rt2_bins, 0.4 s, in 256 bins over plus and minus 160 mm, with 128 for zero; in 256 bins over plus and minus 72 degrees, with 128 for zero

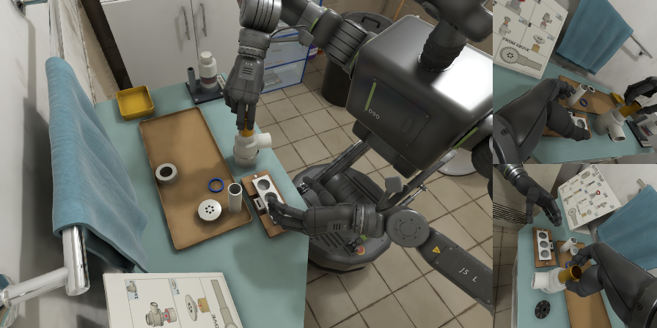R 440 -177 930, 3 0 -100, 75 66 3, 28, tips 15 25 125, 24 68 125, 6 68 126, -11 43 56, -22 42 51. L 456 13 875, 0 -94 -34, -100 0 0, 85, tips 15 3 124, 21 -96 126, 4 -97 126, -13 -97 122, -28 -97 106. Base. Camera 714 182 1392, -35 -45 -82, -82 57 4

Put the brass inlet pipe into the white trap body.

0 137 131 161 127 128 110 133 128 118 128 128 137 128 128 137 128 128 127 130 128 127 129 128 128 128 128 128 128 28 128 128 128 128 128 128 128 128 128 128 128 128 128 128 128 128 128 128
